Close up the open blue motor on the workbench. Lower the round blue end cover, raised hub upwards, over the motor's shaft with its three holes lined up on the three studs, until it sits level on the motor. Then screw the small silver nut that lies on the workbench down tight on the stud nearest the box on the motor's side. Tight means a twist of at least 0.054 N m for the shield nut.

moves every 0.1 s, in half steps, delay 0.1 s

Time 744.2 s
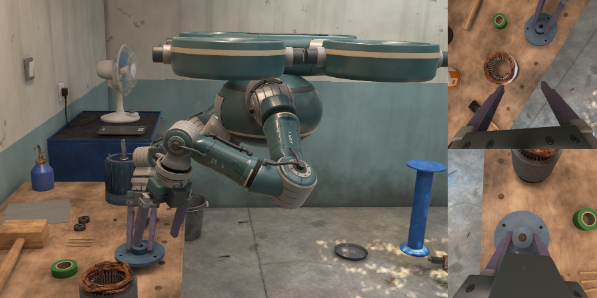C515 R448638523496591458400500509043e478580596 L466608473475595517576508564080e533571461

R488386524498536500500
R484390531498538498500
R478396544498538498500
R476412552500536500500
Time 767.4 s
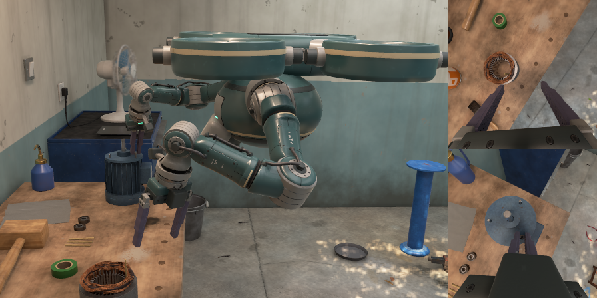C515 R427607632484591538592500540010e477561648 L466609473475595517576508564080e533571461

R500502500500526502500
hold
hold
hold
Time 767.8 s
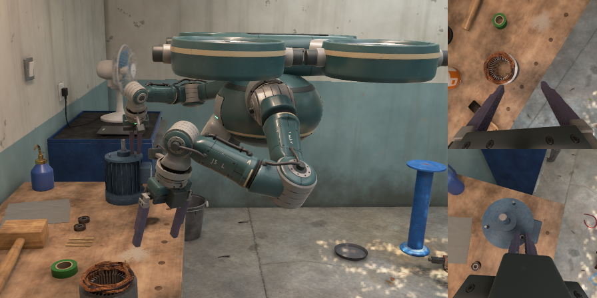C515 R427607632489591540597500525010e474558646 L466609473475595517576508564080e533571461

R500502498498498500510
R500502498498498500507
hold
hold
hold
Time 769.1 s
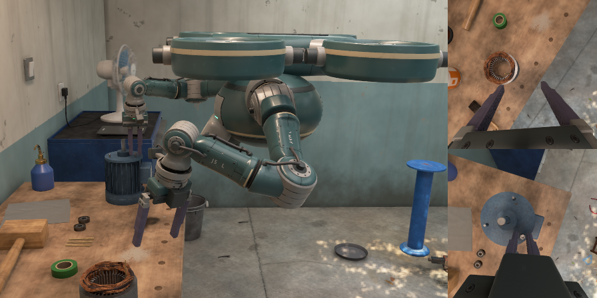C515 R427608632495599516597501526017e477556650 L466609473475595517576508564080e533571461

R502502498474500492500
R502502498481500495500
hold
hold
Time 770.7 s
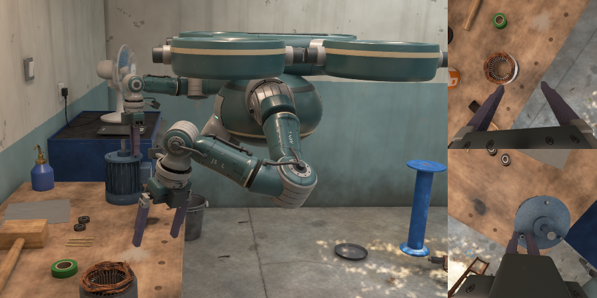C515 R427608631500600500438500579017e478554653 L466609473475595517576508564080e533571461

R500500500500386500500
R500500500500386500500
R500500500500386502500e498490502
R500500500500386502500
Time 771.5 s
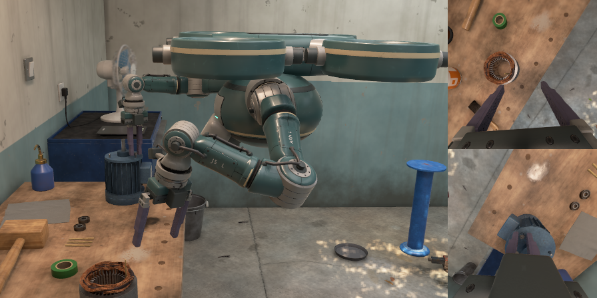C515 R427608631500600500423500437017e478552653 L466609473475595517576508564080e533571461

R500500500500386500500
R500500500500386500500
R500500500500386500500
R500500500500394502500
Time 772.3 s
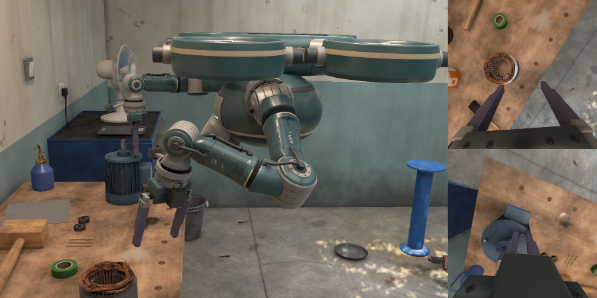C515 R427608632500600500532500405017e478550653 L466609473475595517576508564080e533571461

hold
hold
R500500500500510500483
R500500500500524500500
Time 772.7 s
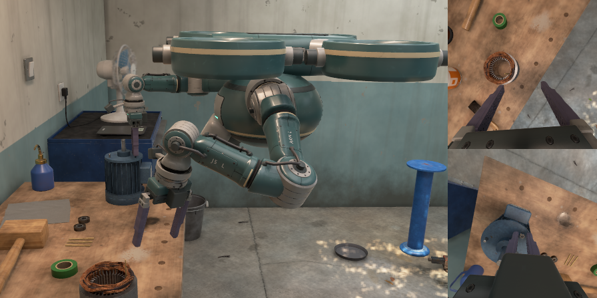C515 R427608631500600500531500405017e478550653 L466609473475595517576508564080e533571461

R500500500500560500500
R500500500500594500500
R500502500500616500500
R500502500500618500500
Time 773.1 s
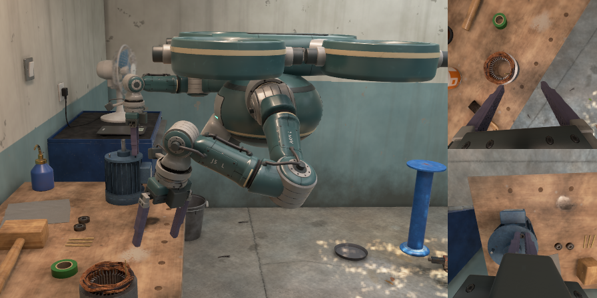C515 R427608632500600500484500401010e478551653 L466609473475595517576508564080e533571461

R500502500500620500500
R500502498500618500500
R500502498500620500500
R500502498498620500500e498498500
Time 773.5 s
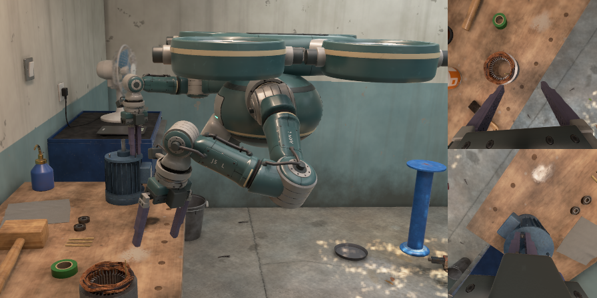C515 R427608632500600501416500445010e478552653 L466609473475595517576508564080e533571461

R500502498498618500500
R500502498500620500500
R498502498500620500500
R498502498500618500500
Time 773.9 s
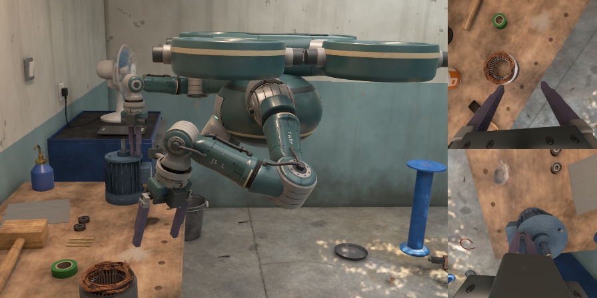C515 R427608632500600500403500526010e478552653 L466609473475595517576508564080e533571461

R498502498500618500500
R498502498500620500500
R498502498500620502500
R498500498500620502500e502500502
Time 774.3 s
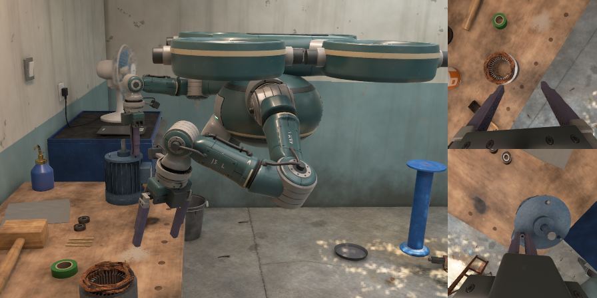C515 R427608632501600500454500589010e478554652 L466609473475595517576508564080e533571461

R498500498500620502500
R498502500498620500500
R498500500498620500500
R498500500500618500500
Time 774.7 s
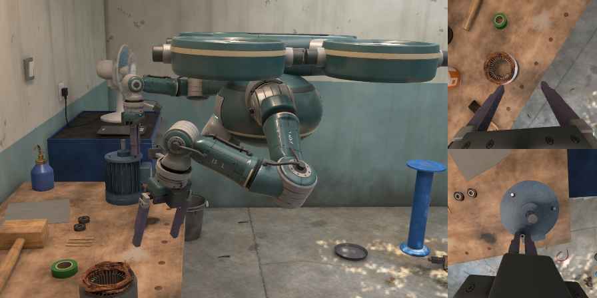C515 R427609631501600500535500594010e478554652 L466609473475595517576508564080e533571461

R498500500502618502500
R498500500500618502500
R498500500500620500500e500498500
R498502500500620500500
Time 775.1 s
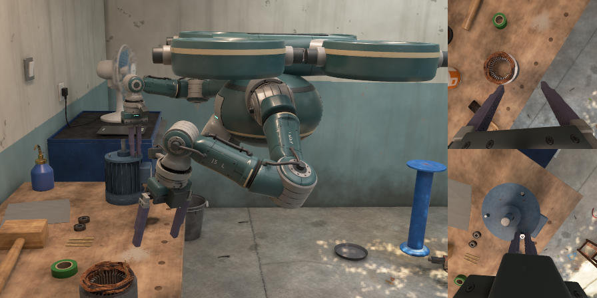C515 R427609631500600500593500538010e478556652 L466609473475595517576508564080e533571461

R498500500500620500500
R498500500500620502500
R498500500500620500500
R498500500500612500500
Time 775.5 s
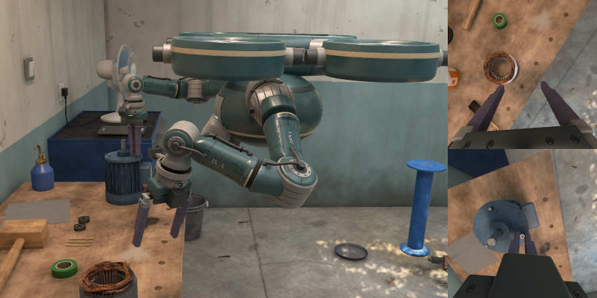C515 R427609631500600500590500456010e478556652 L466609473475595517576508564080e533571461

R500500500500574500500
R500500500500530502500
hold
hold
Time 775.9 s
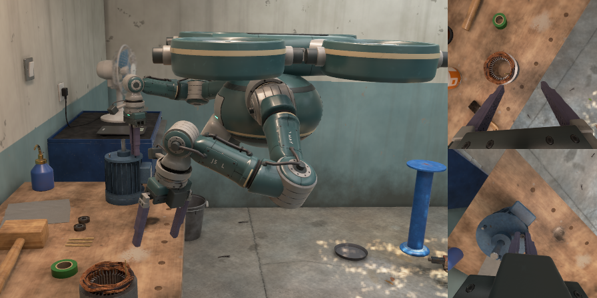C515 R427609631500600500564500423010e478558651 L466609473475595517576508564080e533571461

R500500500500492500510
R500500500500476500505
R500500500500440500500
R500500500500404500500
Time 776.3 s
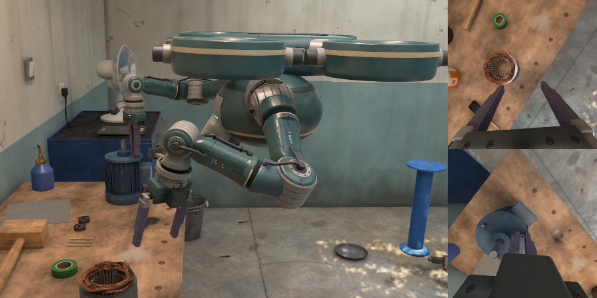C515 R427609631500600500572500431010e478558651 L466609473475595517576508564080e533571461

R500500500500386500500
R500500500500382500500e498490502
R500500500500380500500
R500500500500382500500
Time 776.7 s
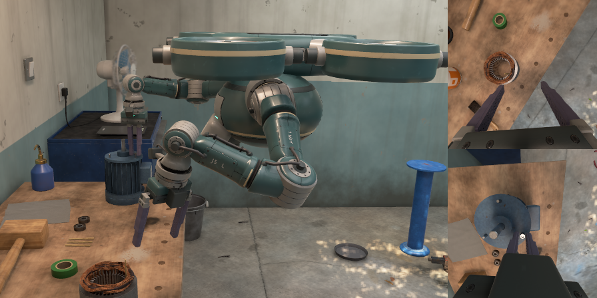C515 R427609631500600500600500501015e478556652 L466609473475595517576508564080e533571461

R500502500500380500500
R500500500500382500500
R500500502500380500500
R500500500500382500500
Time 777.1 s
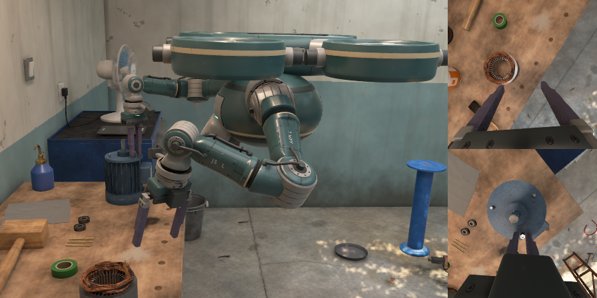C515 R427609631500600500566500575015e478555652 L466609473475595517576508564080e533571461

R500500500500380500500e501486504
R500500500500380500500
R498500502500380502500
R500500500500380500500
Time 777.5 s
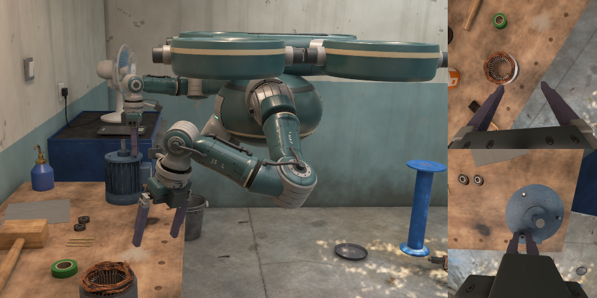C515 R427609632500600500489500599015e478553653 L466609473475595517576508564080e533571461

R500500498500382500500
R500500498500382500500
R500500500500380500500
R500500500500380502500
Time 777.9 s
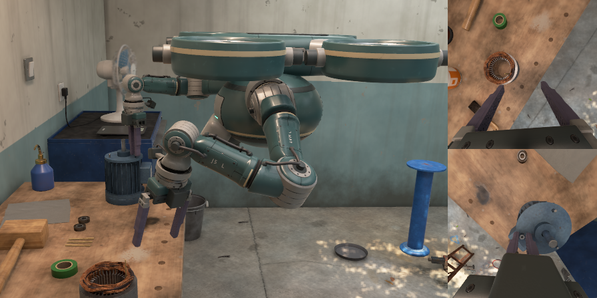C515 R427609631500600500419500559015e478553652 L466609473475595517576508564080e533571461

R500500500500380502500
R500500500500380500500
R500500500500382500500
R500500500500382500500e500490502
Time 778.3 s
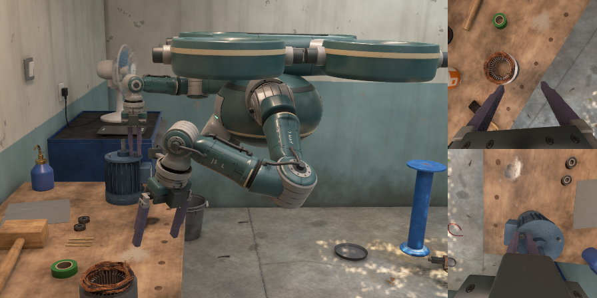C515 R427609631500600500402500479015e478553653 L466609473475595517576508564080e533571461

R500500500500382500500
R500498500500380500500
R500500500500380500500
R500500500500380502500
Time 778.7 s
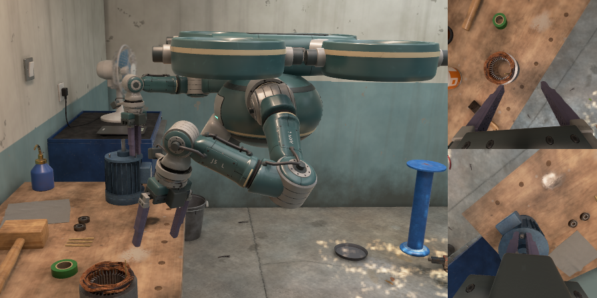C515 R427609631500600500449500414015e478552653 L466609473475595517576508564080e533571461

R500500500500380502500
R500500500500388500500
R500500500500428500500
R500500500500470500500
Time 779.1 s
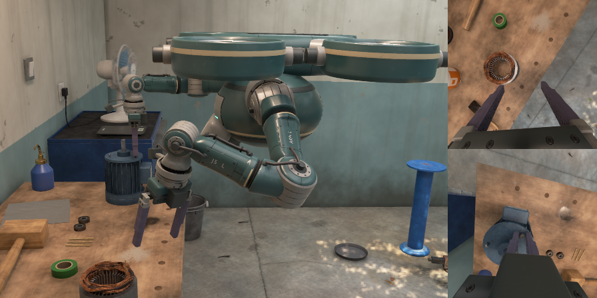C515 R427609631500600500526500403015e478551653 L466609473475595517576508564080e533571461

hold
hold
hold
R500500500500510500485
R500500500500524500500
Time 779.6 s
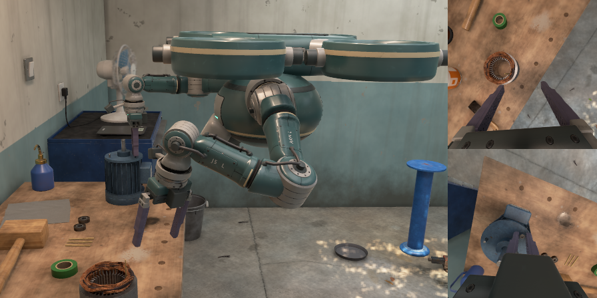C515 R427609631500600500531500405015e478551653 L466609473475595517576508564080e533571461

R500500500500560500500
R500500500500594500500e502496502
R500500500500616500500
R500500500500618500500
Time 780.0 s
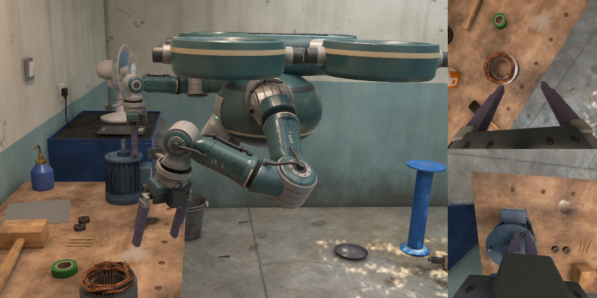C515 R427609632500600500493500400010e478551653 L466609473475595517576508564080e533571461

R500500500500618500500
R500500500500620500500
R500500498500620500500
R500500498500618500500
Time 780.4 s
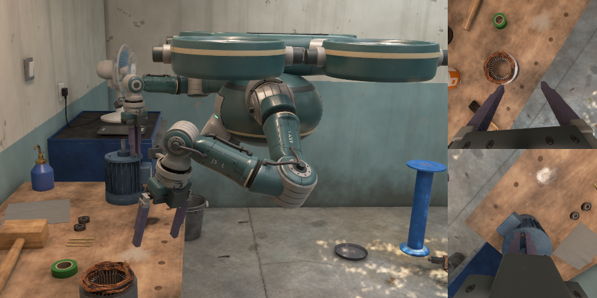C515 R427609632500600500422500438010e478552653 L466609473475595517576508564080e533571461

R500500498498620500500e498498500
R500500498498620500500
R498500498498620500500
R498500498500618500500
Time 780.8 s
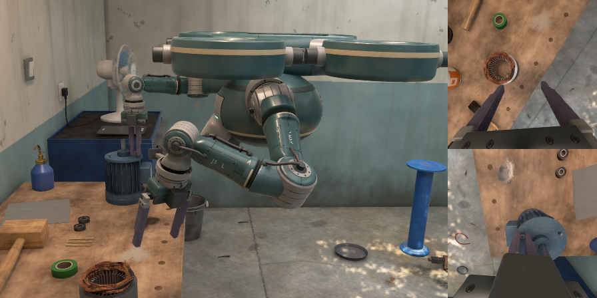C515 R427609632500600500401500516010e478552653 L466609473475595517576508564080e533571461

R498500498500618500500
R498500498500620500500
R498500498500620500500
R498500498500620502500
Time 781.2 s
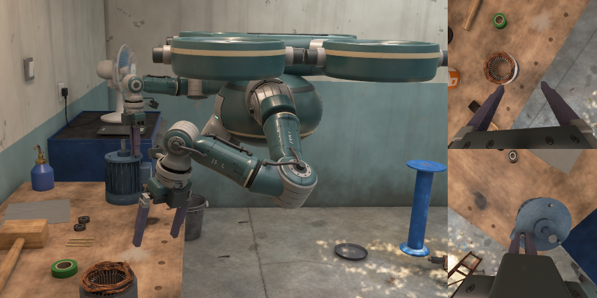C515 R427609632501600500445500583010e478554652 L466609473475595517576508564080e533571461

R498500498500620502500e502500502
R498500500498620502500
R498500500498620500500
R498500500500620500500
